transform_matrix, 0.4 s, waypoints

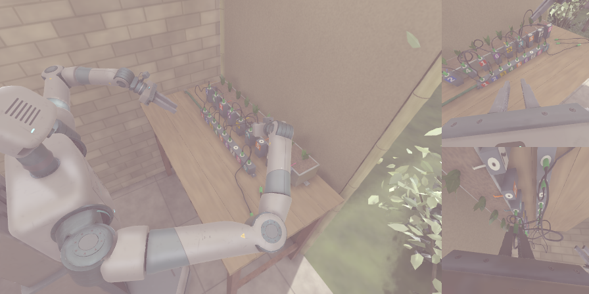R 804 -25 213, 35 74 -57, -90 43 1, 12. L 553 321 215, 61 -42 -67, -57 -82 0, 30. Base. Camera 219 -555 885, 40 56 -73, 81 -59 -1
right matrix: -0.257 -0.901 0.348 0.804 -0.510 0.433 0.743 -0.025 -0.821 0.013 -0.571 0.213; gripper: 0.012
left matrix: 0.553 -0.566 0.612 0.553 -0.376 -0.824 -0.424 0.321 0.744 0.005 -0.668 0.215; gripper: 0.030
base: 0.000 0.000 0.000

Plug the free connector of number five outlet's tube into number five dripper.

right matrix: -0.228 -0.894 0.385 0.830 -0.460 0.447 0.767 -0.039 -0.858 -0.003 -0.514 0.146; gripper: 0.000
left matrix: 0.553 -0.566 0.612 0.553 -0.376 -0.824 -0.423 0.321 0.744 0.004 -0.668 0.215
